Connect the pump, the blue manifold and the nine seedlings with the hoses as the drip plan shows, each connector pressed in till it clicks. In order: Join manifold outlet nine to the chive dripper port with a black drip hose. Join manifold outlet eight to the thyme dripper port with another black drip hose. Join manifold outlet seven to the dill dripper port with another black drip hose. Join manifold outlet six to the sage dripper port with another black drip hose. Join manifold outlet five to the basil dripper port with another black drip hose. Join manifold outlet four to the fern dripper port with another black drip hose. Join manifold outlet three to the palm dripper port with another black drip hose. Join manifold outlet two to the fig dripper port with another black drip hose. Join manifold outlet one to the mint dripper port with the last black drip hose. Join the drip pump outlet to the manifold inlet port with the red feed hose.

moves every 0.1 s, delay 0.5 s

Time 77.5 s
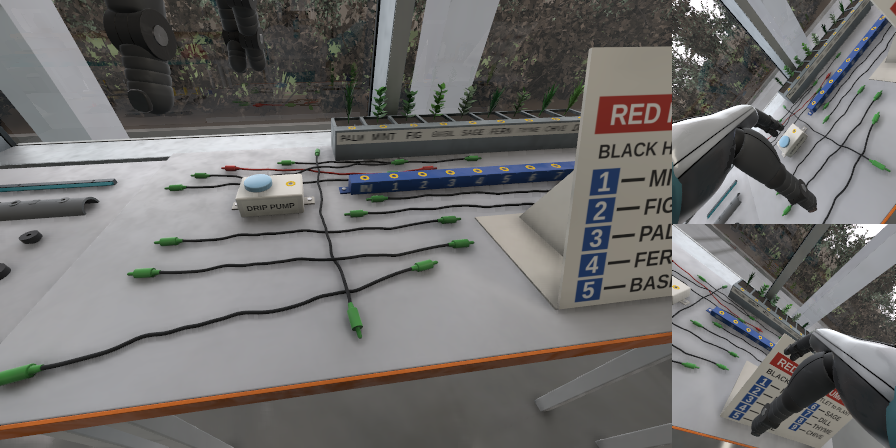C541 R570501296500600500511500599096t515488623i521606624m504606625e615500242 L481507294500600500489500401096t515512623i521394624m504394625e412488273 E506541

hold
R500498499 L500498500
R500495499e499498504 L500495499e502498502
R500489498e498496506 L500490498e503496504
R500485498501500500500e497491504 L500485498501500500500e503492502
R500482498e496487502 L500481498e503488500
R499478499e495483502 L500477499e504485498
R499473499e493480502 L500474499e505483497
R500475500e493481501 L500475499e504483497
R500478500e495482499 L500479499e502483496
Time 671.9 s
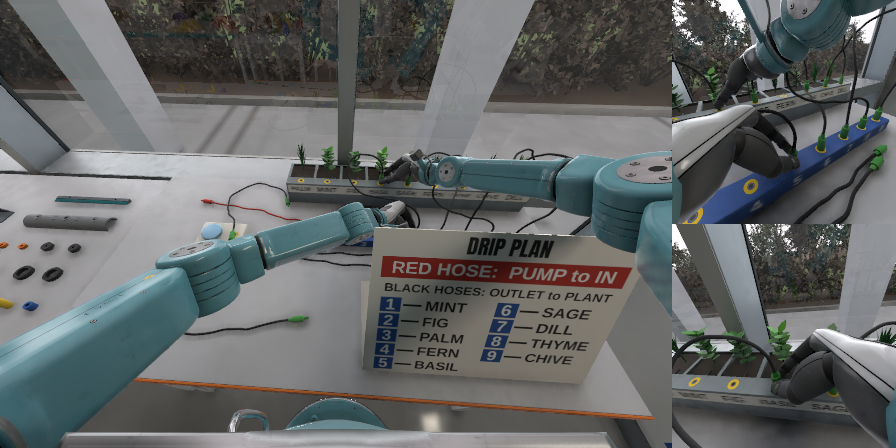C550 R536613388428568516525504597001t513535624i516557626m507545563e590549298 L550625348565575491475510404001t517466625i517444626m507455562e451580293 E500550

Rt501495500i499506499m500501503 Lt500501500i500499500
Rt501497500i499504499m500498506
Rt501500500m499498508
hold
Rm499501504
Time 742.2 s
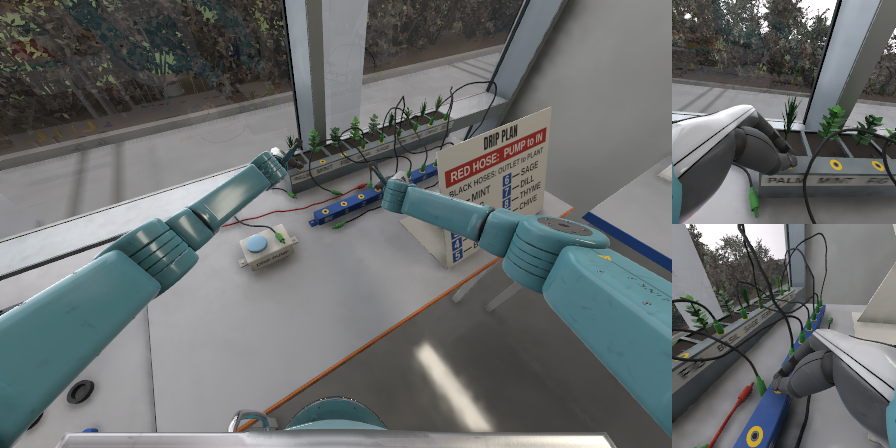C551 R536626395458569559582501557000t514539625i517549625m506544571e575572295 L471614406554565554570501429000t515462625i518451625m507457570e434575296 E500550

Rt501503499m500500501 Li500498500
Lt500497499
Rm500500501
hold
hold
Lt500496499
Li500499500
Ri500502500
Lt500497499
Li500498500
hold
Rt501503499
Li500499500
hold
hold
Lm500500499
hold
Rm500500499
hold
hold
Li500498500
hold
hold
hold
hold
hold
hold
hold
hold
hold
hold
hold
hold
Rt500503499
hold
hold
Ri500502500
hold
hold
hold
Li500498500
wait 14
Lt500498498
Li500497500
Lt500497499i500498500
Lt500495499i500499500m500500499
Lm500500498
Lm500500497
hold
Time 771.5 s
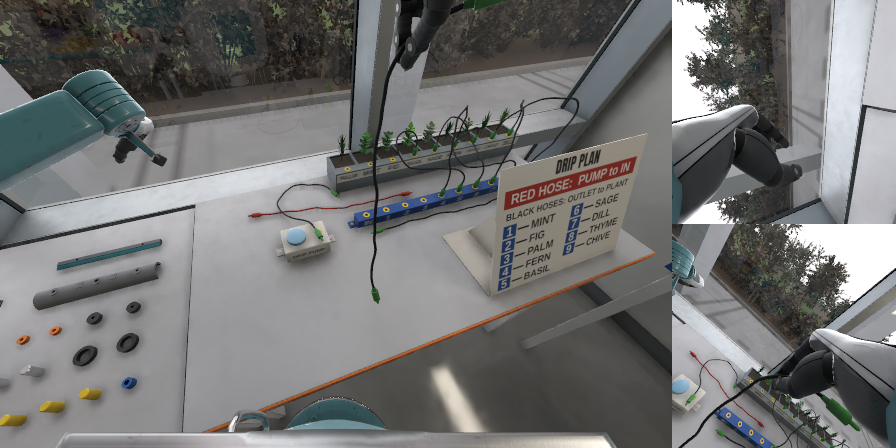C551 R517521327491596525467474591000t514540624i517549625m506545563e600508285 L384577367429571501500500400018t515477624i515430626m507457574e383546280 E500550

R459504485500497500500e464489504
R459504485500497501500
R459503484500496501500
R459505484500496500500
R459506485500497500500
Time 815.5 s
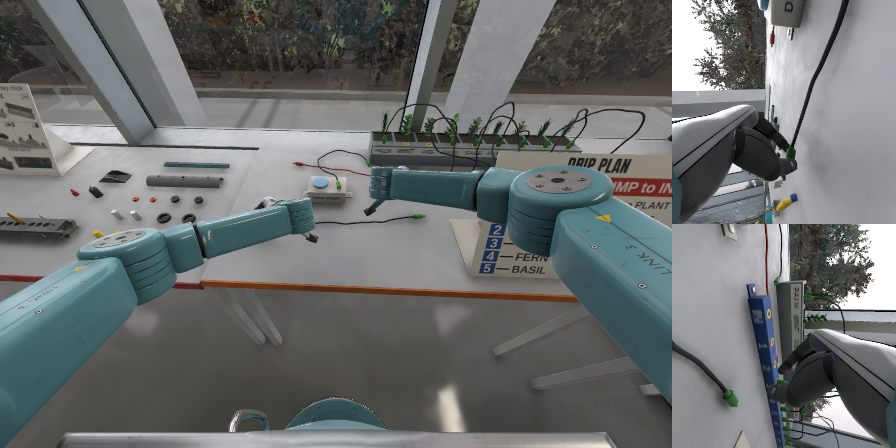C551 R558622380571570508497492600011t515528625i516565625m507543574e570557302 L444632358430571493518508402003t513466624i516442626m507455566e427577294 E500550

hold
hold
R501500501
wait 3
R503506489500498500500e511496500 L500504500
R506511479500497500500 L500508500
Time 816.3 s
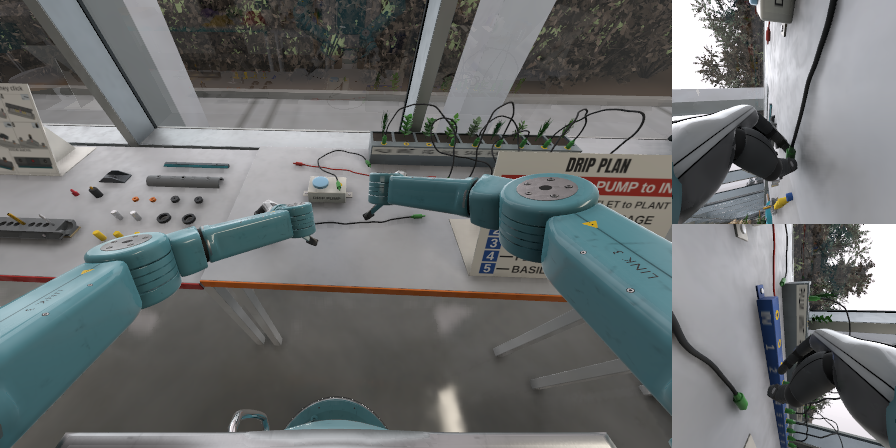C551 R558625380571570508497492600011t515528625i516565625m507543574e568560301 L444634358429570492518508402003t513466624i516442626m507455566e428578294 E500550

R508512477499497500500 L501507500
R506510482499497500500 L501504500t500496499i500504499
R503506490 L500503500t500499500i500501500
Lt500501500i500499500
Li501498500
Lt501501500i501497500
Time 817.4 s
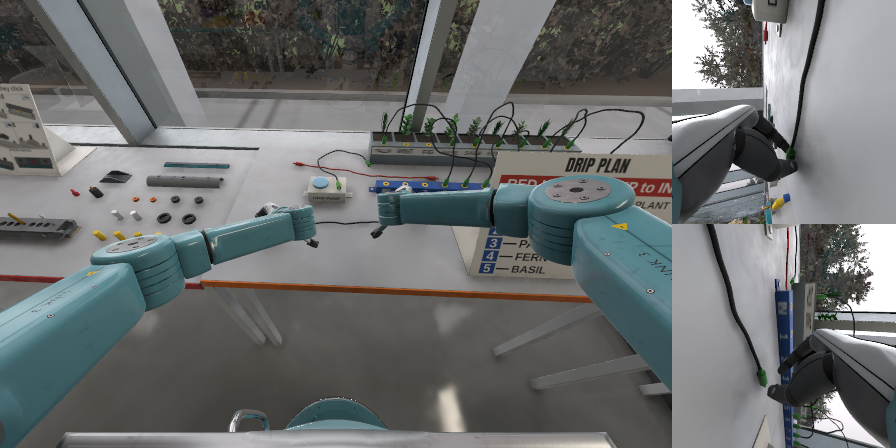C550 R561630371570570511492492599011t515528625i516565625m507543574e577559300 L444636358429570493518508402005t512468624i516442625m507455566e430579293 E500550

Li500495501
R500500500 Lt502502500
hold
hold
hold
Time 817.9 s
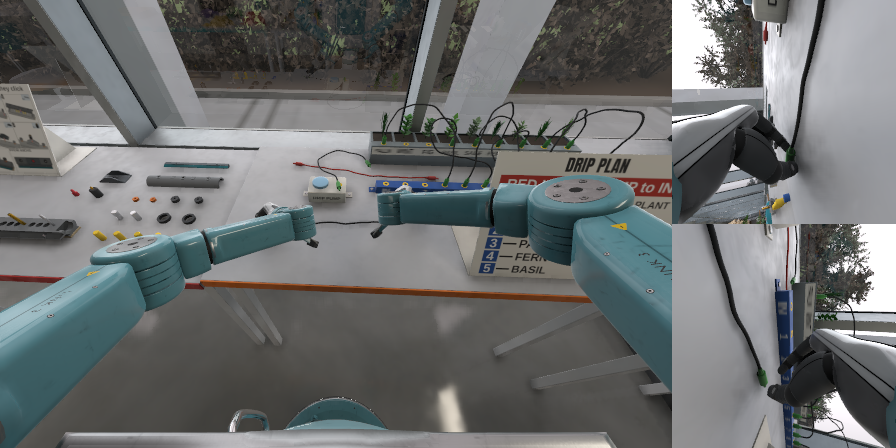C550 R561630371570571511492492599011t515528625i516565625m507543574e577559300 L444636358429570493518508402009t512471624i516439625m507455566e430579293 E500550

R500509501500501500500 L499501500i500498500
R500517501500502500500 L500499500500499499500t504500501i499500500m500501509
R500518500 L501499499500495499500t504494499i500507498m500501507
R500512500 L503500498500492500500t504489498i501513496m500501503
R501508500 L504502498t502499501i500499500m499500502
R501506500 L501504499500498500500
L500504500t502505502i499493502
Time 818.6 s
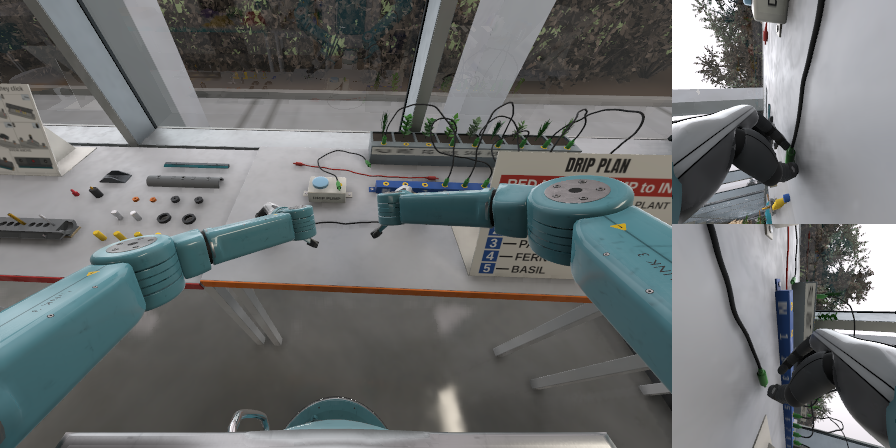C550 R561631371570571511493492599011t515528625i516565625m507543574e576560300 L444636358429570493518508402012t512472624i516435626m507455566e429579293 E500550

Rt504500500 Lt503506502i499497501m500500501
Rt505500500 Lt504506501
Rt505504500i500497500 Lt504501501i500504500
Rt504505500i500495500 Lt503497501i501507500
Lt503497501i501507500
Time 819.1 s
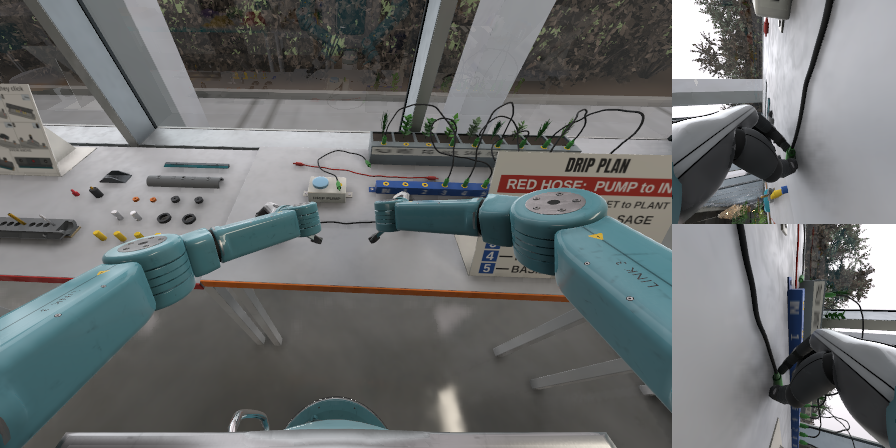C550 R561636371570570510494492599010t512529624i516565625m507543574e573564299 L445636358430571487526508404004t513467623i516438625m506457573e434580294 E500550

Rt503505500i500494500 Lt503496500i501507499
Rt504505500i501494500 Lt503497499
Rt503505500i501494500 Lt504491497i502511496m500500498
Rt503500500 Lt504486495i503516494m500500497
Rt503506498i501491497m500500499 Lt504484494i503517493m500500497
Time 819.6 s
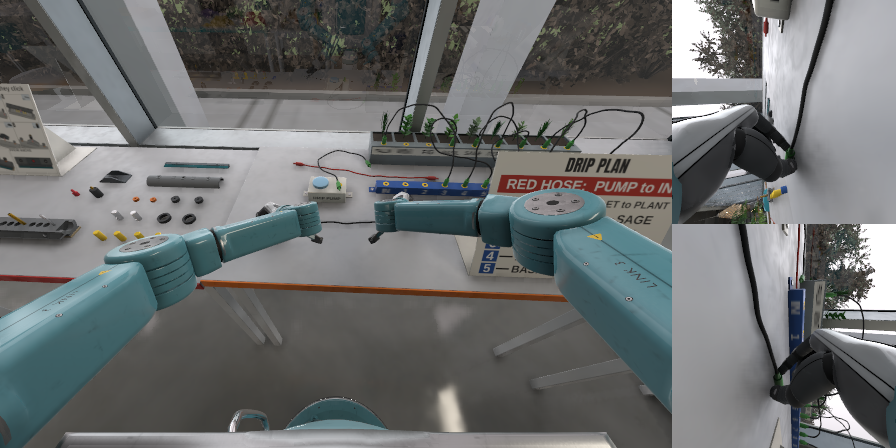C550 R561636371570570510494492600008t512530624i515563626m507543574e573564299 L445636358430571487526508404004t512466624i515438626m506457574e434580294 E500550

Rt504512496i503486494m500500497 Lt504485495m500500497
Rt504517495i503482493 Lm500500497
Ri503483493m500500497 Lm500500497
Rm500500497
Rm500500497 Lm500500497
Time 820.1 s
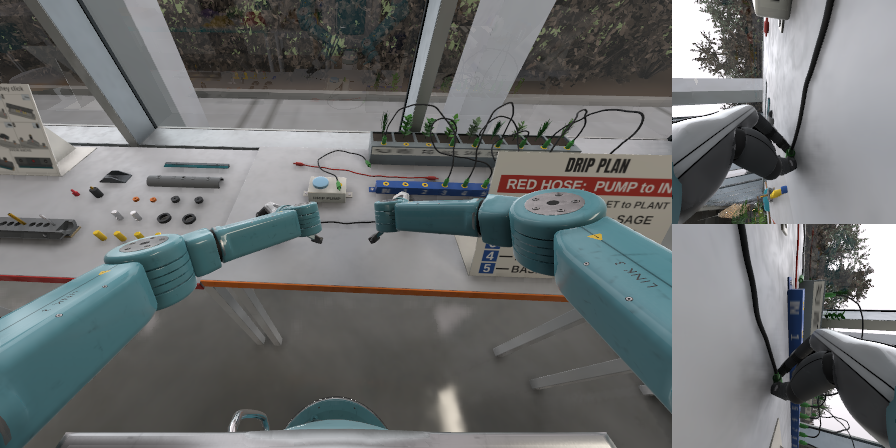C550 R561636371570570510494492599003t512533625i515559627m507543574e573564299 L445636358430571487526508404001t513465624i516441626m506456573e434580294 E500550

Rm500500497
hold
Rm500500497 Lm500500497
R497496499500501501500t504514495i503484494m500500497 L502496501500500499500
R491483497500501503500t504513496i503485495m500500497 L507482503501500497500t503487496i502515495m500500497e496490506
R484470496503502506500t503510497i502488496m500500497 L511467510503499494500t503490497i502512496m500499498
R477467493505504510500t502506498i501492497m500501498e505482504 L513461517504498489500t502494498i501507498
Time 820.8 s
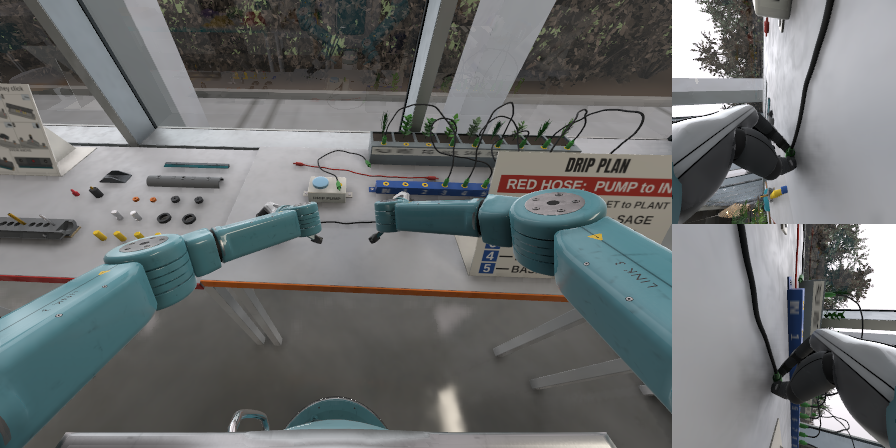C550 R561636371570570510494491599001t513535624i516558626m507544568e573564299 L445636358430571487526508404000t513464624i516441626m506456567e434580294 E500550

R473473491506506512500t501505499i500493498e502487503 L512464524506498486500t502495499i501506498m500499500
R472483490507506514500t502507498i501492497e500494502 L509471529507498484500t501494499m500500502
R473491489508506515500t502510497i501491497 L508473529507498484500
R475493490508507515500t502509498i501493498 L510469527507498484500m500501502
R475494489507507515500t502506498i501495498 L513464525507498484500t500492498i501507498
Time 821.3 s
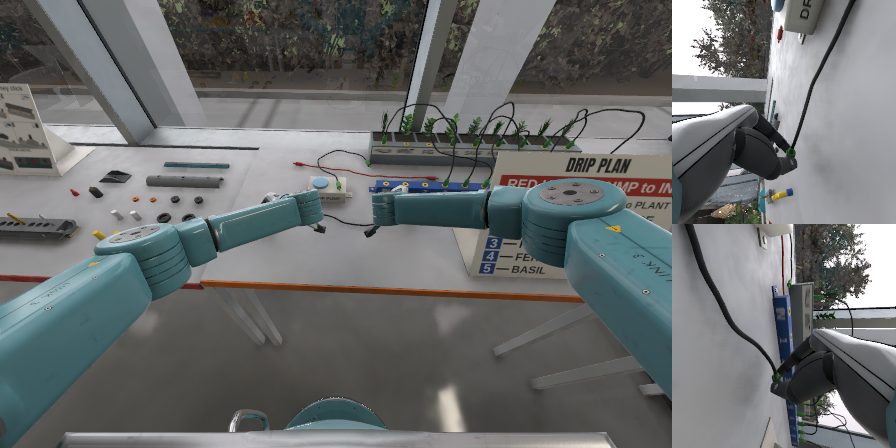C551 R556628370566574511497488599001t513535624i516558626m507544564e575561300 L449627360435575489528509404001t514465624i516442626m506455563e432576296 E500550

R475494489507506516500m500500501 L514459523508498484500t500494498i501506498
R476495490506506516500i501494498m500500502 L514456521508498484500
R477496490506506515500t501506499 L515454519507498485500
R477496490506506515500e497505499 L515453517506498486500m500500501e505475507
R478496490506505514500e497505499 L515453515506498486500
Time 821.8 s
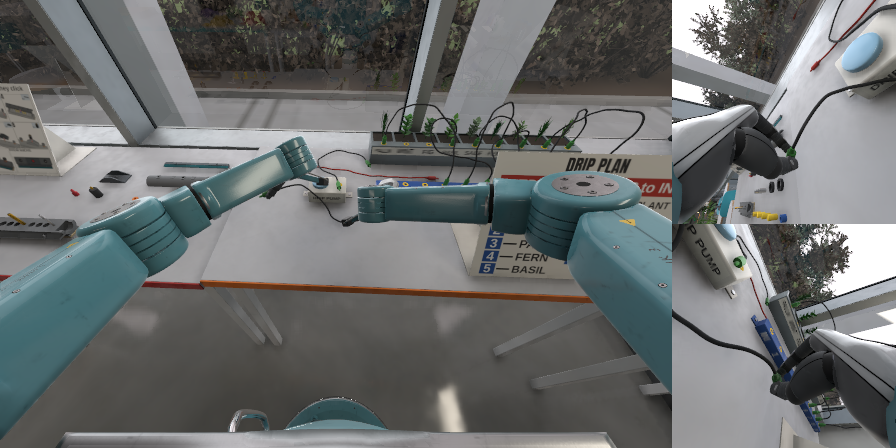C551 R541621365546587516513476596002t513534624i516558626m507545563e576558300 L455611375460592496535511407002t514465625i516441626m506456565e432567300 E500550

R479496490505505514500e496507499 L515453515506498486500
R478497491505506515500e496508498 L516453514506498486500
R478497492505506515500 L516455514507498486500
R478496493506506515500 L514461514507497486500
R479495495506507516500 L512470513507497486500t500493498i501507498
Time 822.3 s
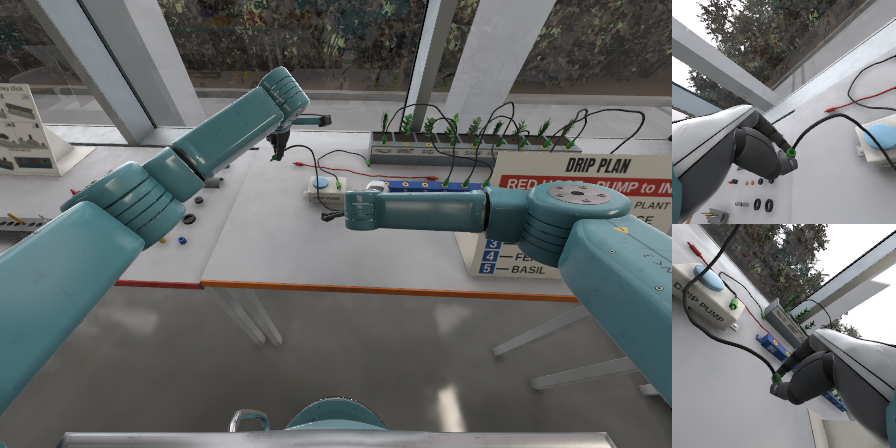C551 R527619360522595523531471591003t513533624i516558626m507545565e575561300 L464587386487599507541512410002t513465624i516441625m507456566e435557303 E500550

R480495496505507516500 L510478512507498486500t500492498i501509498m500500499
R484496498504505513500 L507487510505498488500t500494499i501506499
hold
Li501506498
Lm500500501
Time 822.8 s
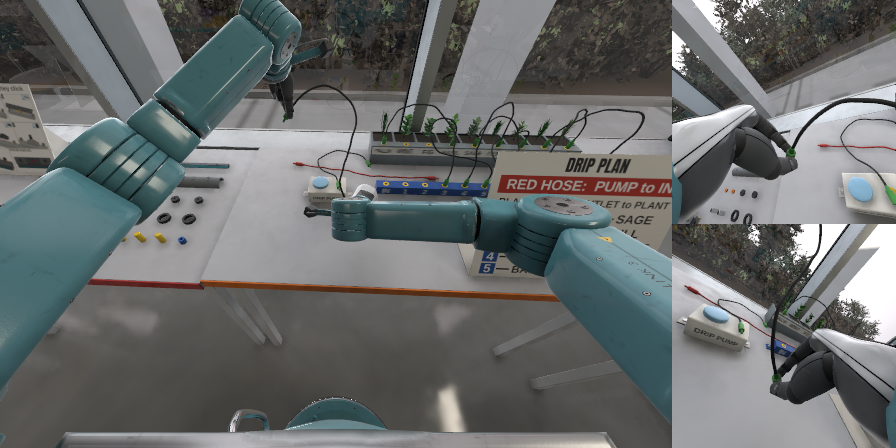C551 R515616356499595532548473583003t513534624i516558626m507545565e573566299 L473564394512598518549510413002t513465624i516441625m507456566e440545305 E500550

L500500500
hold
B502501498
R500500500 B506503490
B514506477
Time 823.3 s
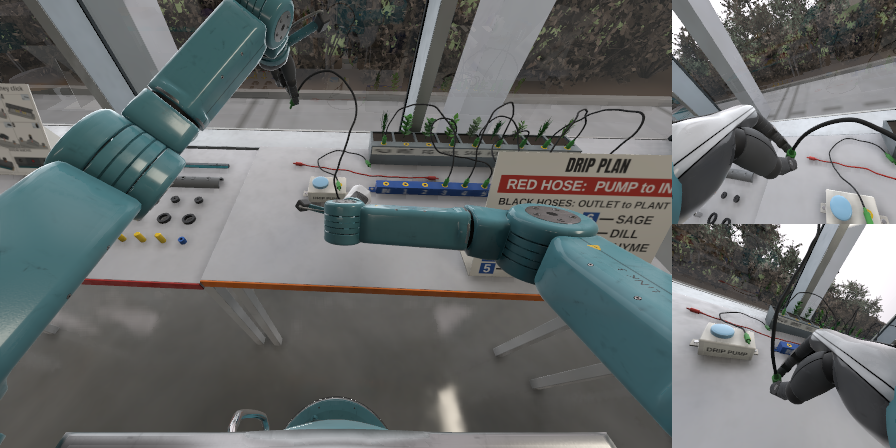C551 R509615355487592537557477579003t513534624i516558626m507545565e571569298 L476560397524594524552508415002t512465625i516441626m507456565e441542305 E500550

B522510464
B529514452
B535516442
B540518435
Lt502494498 B543519431
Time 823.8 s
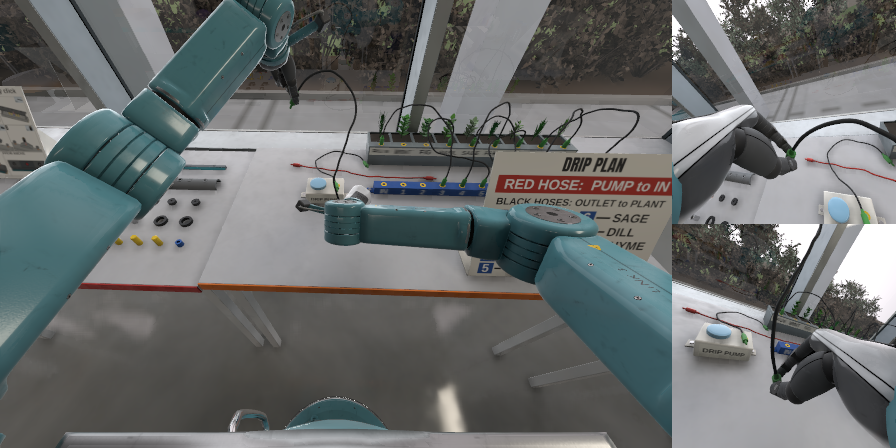C550 R509615355487592537557477579003t513534624i516558626m507545565e571569298 L476559397524594524552509415002t512465625i516441626m507456566e441542305 E500550

B544519428
B544519427
B543518430
B540517436
B535515443
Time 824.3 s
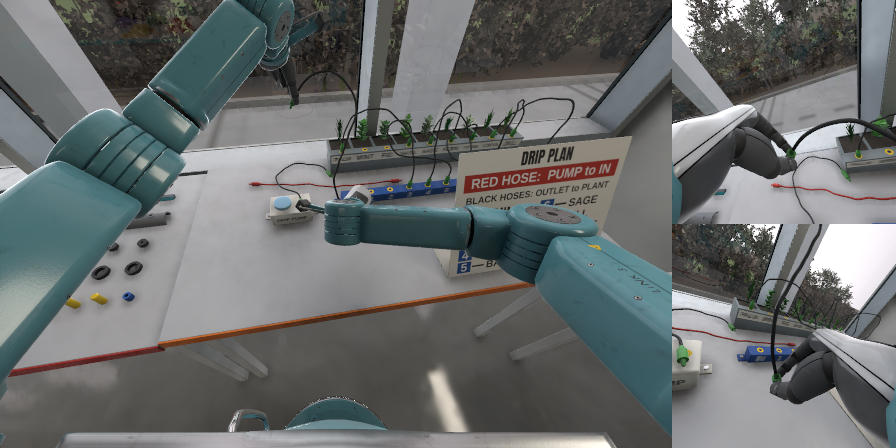C551 R509615355487592537557477579003t513534624i516558626m507545565e570569297 L476560397524594524552509415002t512465625i516441626m507456566e440542302 E500550

B528513452
B521510463
B514507476
B506503490
hold
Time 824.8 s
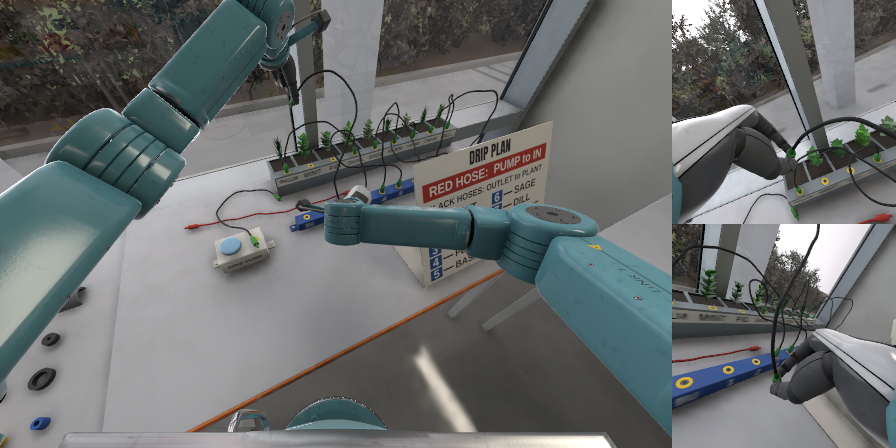C551 R509615355487592536557477579003t513534624i516558626m507545565e570569297 L476560397524594524552508415002t513466624i516441626m507456566e440542302 E500550

hold
hold
hold
hold
hold
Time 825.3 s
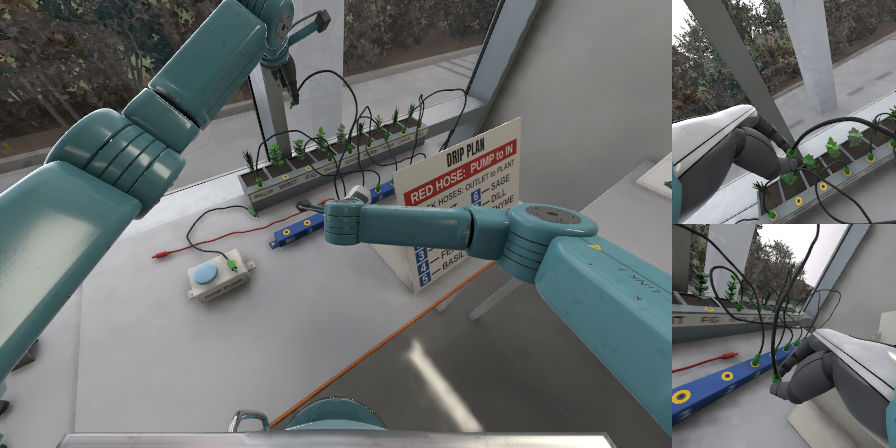C551 R509615355487592536557477579003t513534624i516558626m507545565e571569297 L476560397524594524552508415002t513466624i516441626m507456566e441542305 E500550

hold
R493498501502503506500 L502504504502499494500
R487495503504506513500 L503509508505498489500
R485494505505507516500 L501520509506498487500
R486493508505507516500t500506498 L499531509506498487500
R488493510505507514500t500508497i501493498 L496542507506498487500
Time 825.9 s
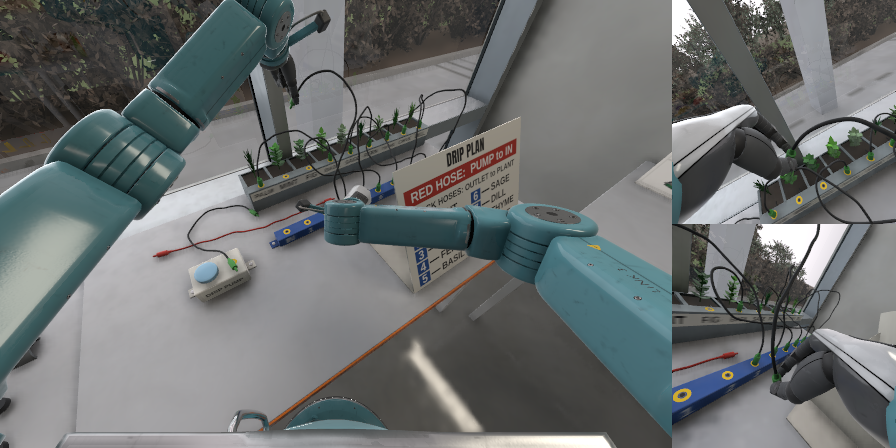C551 R509615355487592536557477579003t513534624i516558626m507545565e571569298 L476560397524594524552509415002t513466624i516441626m507456566e441542306 E500550

R489494512504506513500t500506498i500494499 L495549506505498488500
R491498512504506513500t501507498i501493498e493503499 L494552505505498489500t502493498
R492502511504505512500t501508498i501491497m500500499 L496551505505498490500
R493507510503505510500t501507498i501492497 L498549504504499492500
R494512509502504508500t501506499i501494498 L500545504503499493500t503495499i501507498
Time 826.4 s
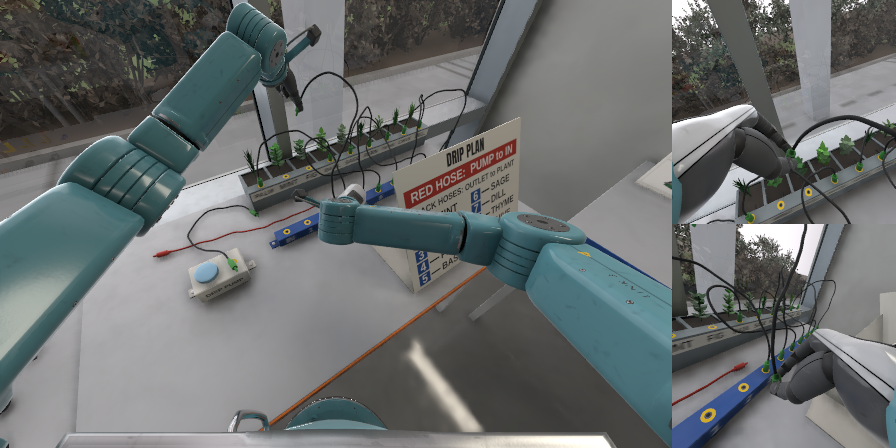C551 R503612358472585544568485572003t513534624i516558626m507545565e568572296 L477567401539587532555505417002t513466624i516441626m507456566e437551305 E500550

R496516507502503506500m500500501 L501538503502499495500
R497517505502502504500 L502530503502500497500
R498512502 L502516502501500498500
L501506500
hold
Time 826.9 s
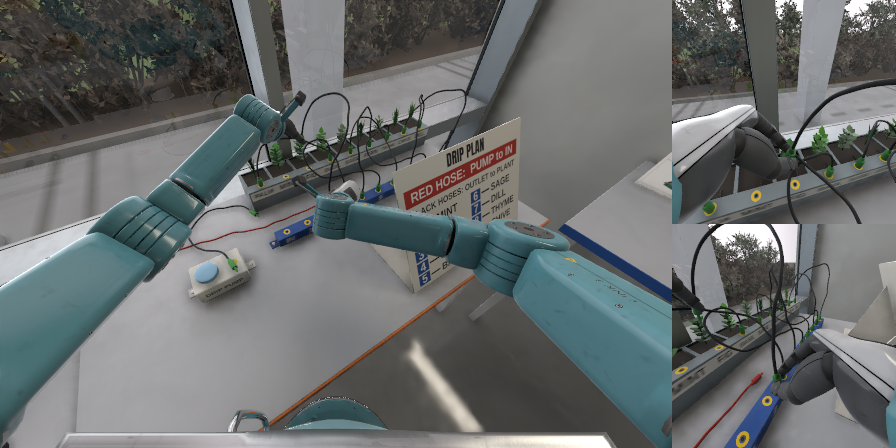C551 R498612364460575553577496563002t513534624i516558626m507545565e564575295 L476593404553575540558501419001t513465624i516441626m507456566e433569299 E500550

L500500500
hold
hold
R499505504499500500500t501508498i501492498 L502505503501500501500t501492497i501509497m500500499
R497509507498500500500t501509497i501491497m500500499 L504509505502500501500t501491497m500499498
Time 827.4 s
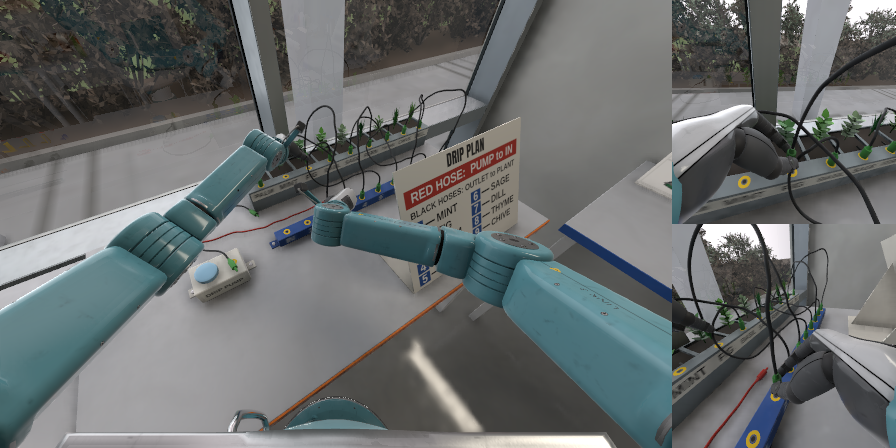C551 R496618366457571556579500561002t513534624i516558626m507545566e562579293 L477606405557570542559500419002t515466624i516441626m507456566e436574297 E500550

R497510506498500500500m500500498 L505511505
R498508503t502509497 L503509503501500500500m500499498
R500507501499500500500 L501508501
R500507501 L500507500
R500506501 L500507500t502490498i502510497
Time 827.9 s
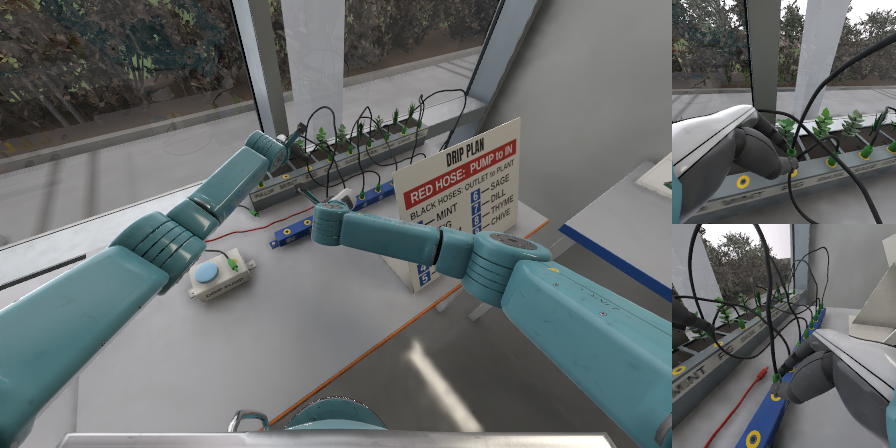C551 R496620368457571555579500561002t513534624i516558626m507545566e561579293 L477607406557571542559501419002t515466624i516442626m507456565e437573297 E500550

R500505500 L499506500t502488497i502512496
R500505499 L499506500t502487496i502514495
R500505500t501510497i502491497m499500499e499499501 L499506500t501485495i502516494
Rt500512496i502489496 L499506500t501483494i503517493
Rt500513496i502487496 Lt502481493i504519492
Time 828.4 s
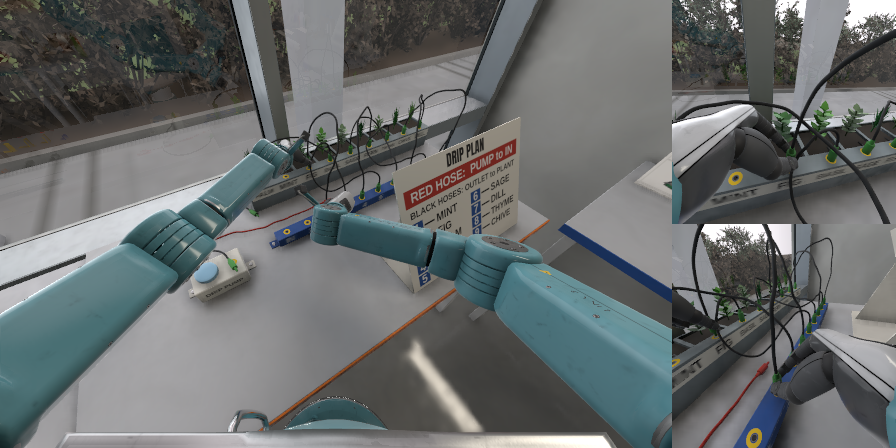C551 R495624369457572554579502561002t513534624i516558626m507545564e558580293 L478611407557570543559502419002t514465624i516442626m507455563e441573298 E500550

Rt500515495i502485495
Rt501516495i503483494
Rt501518494i503482493
Rt502520493i503480492 Lt501480493i500520492
R500506501t502525490i503476489 L499506500t501475490i500525489
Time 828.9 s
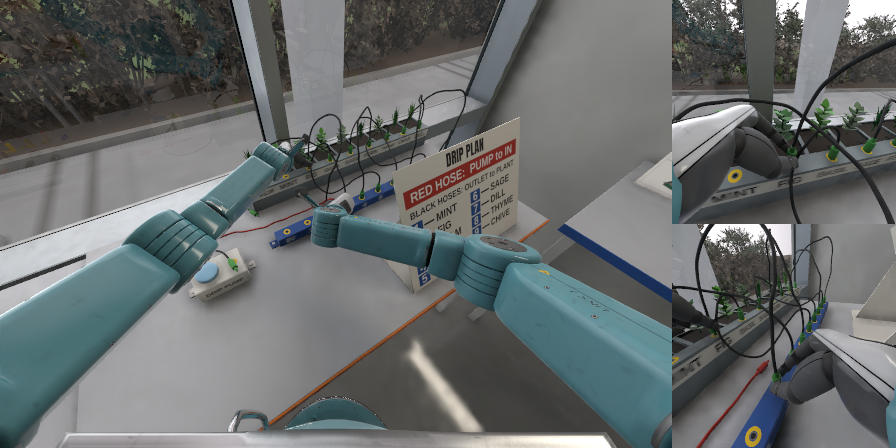C550 R495625369457572554579501561002t514535624i516558626m506545563e558580293 L478613407557570544559502419001t515465624i516442625m507455563e442573298 E500550

R500509501i503475488 L498510500t501474489i499525488
R501509501t503525489 L498510501
Li502526487
R501504501 L499505501
R501501501t503521492i504479491 L499501501i504526488
